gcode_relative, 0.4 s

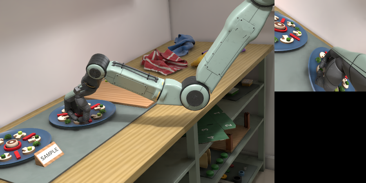R 702 249 23, 2 0 -100, 99 -15 2, 1, tips 22 40 129, 25 68 131, 8 53 82, -14 50 73. Base. Camera -275 1278 627, 53 -78 -34, -84 -53 -10

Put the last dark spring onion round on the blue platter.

G91 G1 X0.1 Y0.1 Z-1.1 A0.0 B0.0 C0.0 S2.5
M100 (thumb) -0.9 -3.7 1.1
M100 (index) -0.5 3.8 1.2
